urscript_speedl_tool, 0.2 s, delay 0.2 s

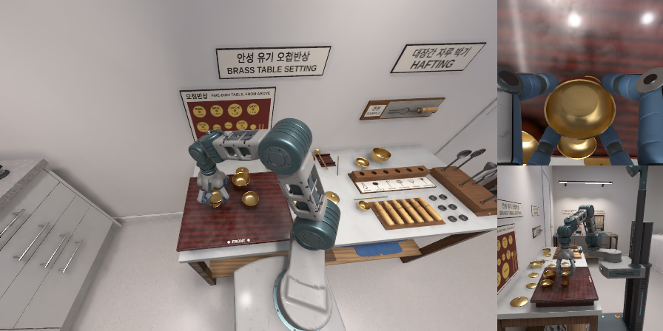R -145 615 410, 1 100 0, -79 1 62, 73, tips 0 -46 157, 46 0 157, 0 46 157, -46 0 157. Base. Camera 782, 0 72 69, 100 0 0

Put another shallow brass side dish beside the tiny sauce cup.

speedl(in_tool([0.098, 0.153, 0.118, 0.00, 0.00, 0.00]), a=5)
rq_move(164)
set_thumb([0.000, 0.000, 0.000])
set_index([0.000, 0.000, 0.000])
set_middle([0.000, 0.000, 0.000])
set_ring([0.000, 0.000, 0.000])
set_base([0.000, 0.000, 0.00])
